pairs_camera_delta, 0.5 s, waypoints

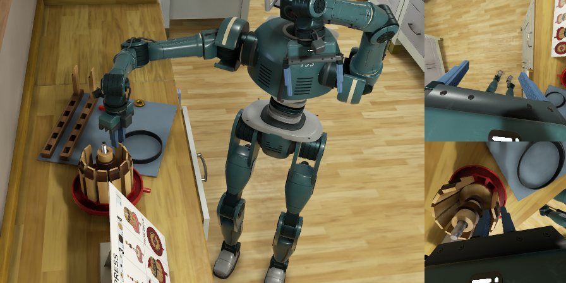R -287 -4 1630, -6 74 67, 48 -56 67, 24. L 252 -130 1315, 15 89 44, -97 5 23, 110. Base. Camera 2239, 7 -74 -67

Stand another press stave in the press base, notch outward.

R: position x=-22 y=-70 z=+25 rotation rx=+0.7 ry=-12.5 rz=-10.9 | L: position x=+0 y=+0 z=+0 | base forward=+0 left=+0 turn_left=+0.0
